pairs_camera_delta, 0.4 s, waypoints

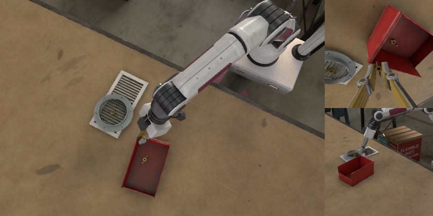R -76 107 845, -35 48 81, 41 85 -33, 15. Camera 985, 1 -26 -97

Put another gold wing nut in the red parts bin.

position x=+26 y=+103 z=-25 rotation rx=-2.8 ry=-4.0 rz=-6.0 grip=-15
